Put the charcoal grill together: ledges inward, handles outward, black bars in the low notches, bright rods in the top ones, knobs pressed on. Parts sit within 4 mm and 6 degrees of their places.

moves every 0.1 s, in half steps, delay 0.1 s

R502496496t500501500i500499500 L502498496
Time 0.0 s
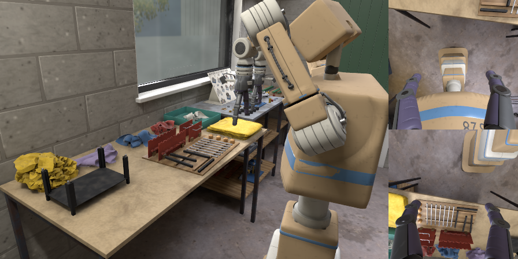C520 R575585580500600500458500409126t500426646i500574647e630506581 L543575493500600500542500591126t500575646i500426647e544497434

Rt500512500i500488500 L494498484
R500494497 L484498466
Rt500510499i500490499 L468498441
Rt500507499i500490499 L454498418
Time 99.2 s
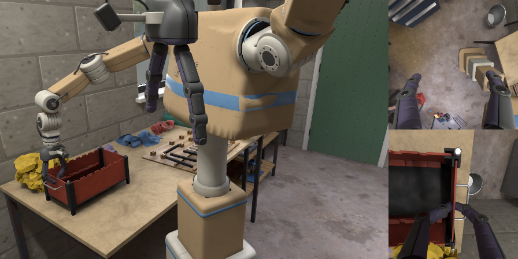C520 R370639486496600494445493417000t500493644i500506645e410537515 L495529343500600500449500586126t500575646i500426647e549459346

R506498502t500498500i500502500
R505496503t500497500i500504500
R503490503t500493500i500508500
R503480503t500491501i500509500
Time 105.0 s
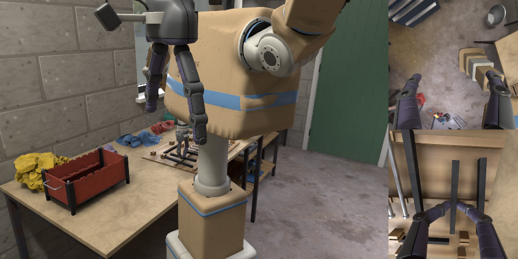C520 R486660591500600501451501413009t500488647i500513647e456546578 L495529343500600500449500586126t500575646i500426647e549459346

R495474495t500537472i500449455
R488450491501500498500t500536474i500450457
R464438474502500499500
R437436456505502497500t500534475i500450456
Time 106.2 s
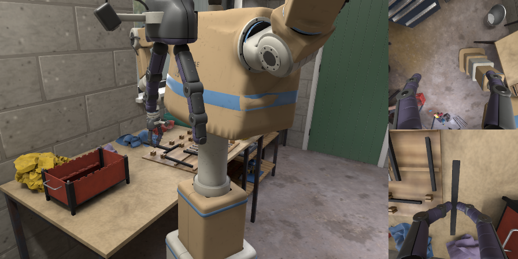C520 R450632566505599509449510415004t500491644i500512646e441510582 L495529343500600500449500586126t500575646i500426647e549459346

R418460443505502497500
R412470441507502498500
R412484441507502496500
R411492439507502496500
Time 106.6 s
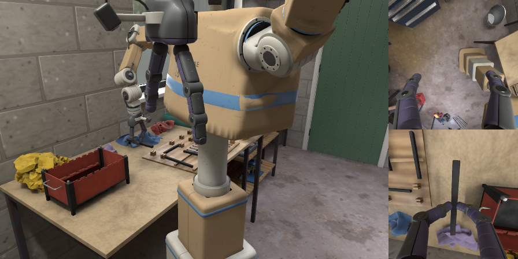C520 R432625554507599513447514416004t500491644i500512646e436516579 L495529343500600500449500586126t500575646i500426647e549459346

R409496436507502496500e441564441
R408498436507502496500
R409498436507502498500t500533476
R421502439507502498500e442536416
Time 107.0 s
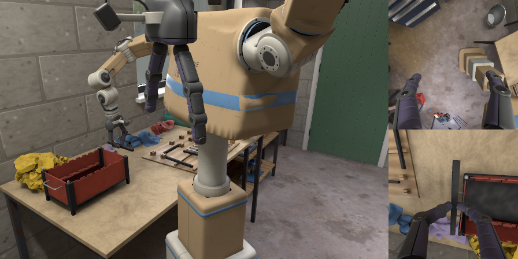C520 R412625541511598517447520418004t500491644i500512646e424528566 L495529343500600500449500586126t500575646i500426647e549459346

R442514455e453522427
R466526474504500499500e469514446
R486520490
R498506499
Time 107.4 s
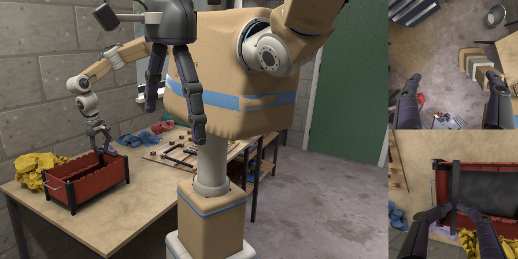C520 R401630533513597520446523419004t500491644i500512646e417531554 L495530343500600500449500586126t500575646i500426647e549459346

R503498503499498502500
hold
hold
Rt500533477i500449455
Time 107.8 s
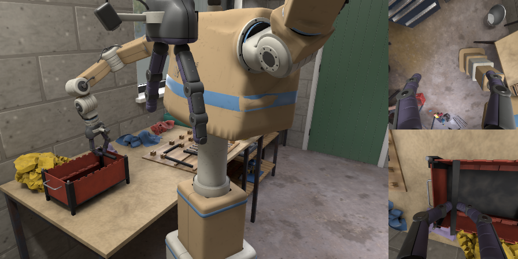C520 R401630533512597520447523419004t500491644i500512646e417531554 L495529343500600500449500586126t500575646i500426647e549459346

hold
R502496499
R504494499
hold
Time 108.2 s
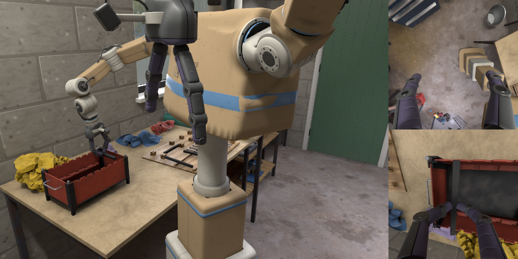C520 R401630533512597520447523419004t500491644i500512646e417531554 L495529343500600500449500586126t500575646i500426647e549459346

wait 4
R502496499
hold
hold
hold
R503514505498502499500
R502534507
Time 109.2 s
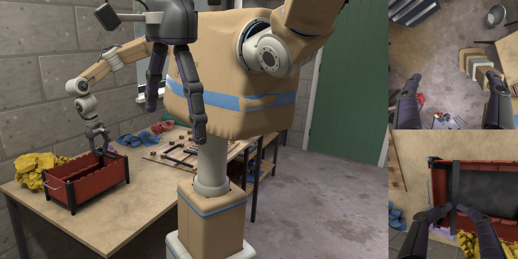C520 R401631533512597519446523419004t500491644i500512646e417532554 L495529343500600500449500586126t500575646i500426647e549459346

R503552505
R503558503
R504554501
R502544499
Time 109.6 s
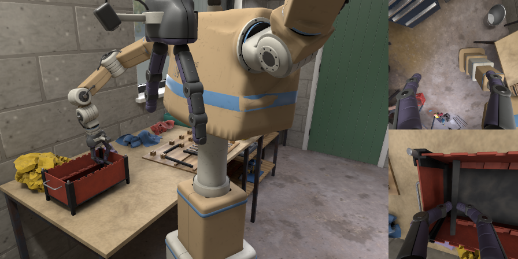C520 R401643534513597519446523419004t500491644i500512646e418538550 L495529343500600500449500586126t500575646i500426647e549459346

R502532499
R504518501t500533478i500449454
R502506501
hold
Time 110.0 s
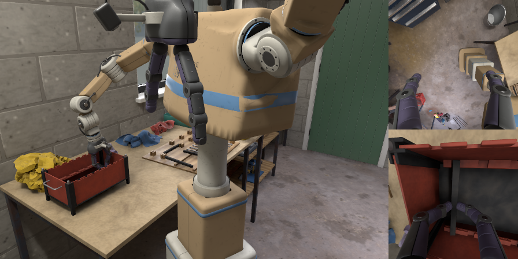C520 R401648534512597519446523419004t500491644i500512646e418541548 L495529343500600500449500586126t500575646i500426647e549459346

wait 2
R502500499t500526484i500457468
Rt500509496i500483493
Rt500499500i500501500
R502498501t500497500i500503500
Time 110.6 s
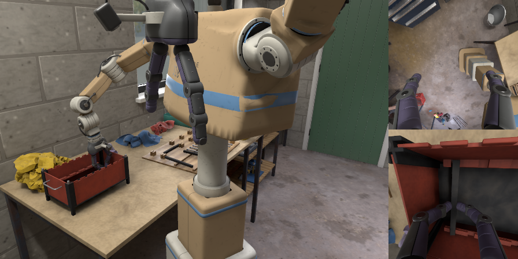C520 R401648534512597519446522419006t500489645i500512646e418541548 L495529343500600500449500586126t500575646i500426647e549459346

R502496501i500503500
R502494501i500502500
R502488499
R504480501
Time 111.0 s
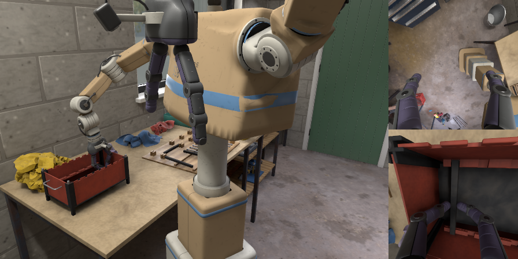C520 R401648534512597519446522419012t500487645i500515646e418541548 L495529343500600500449500586126t500575646i500426647e549459346

R504464501
R502446501t500498500
R502428501t500497501i500501500
R508416502t500497501
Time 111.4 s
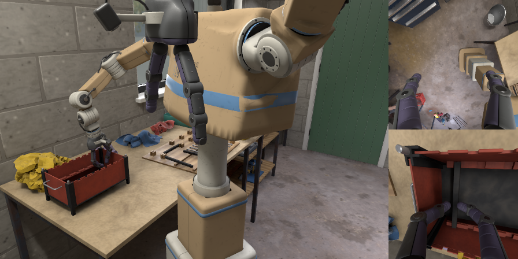C520 R401640534512597519446522419013t500486645i500515646e418536553 L495529343500600500449500586126t500575646i500426647e549459346

R529424516498498499500
R556442532496496501500
R583468547495496503500
R597488555495494503500
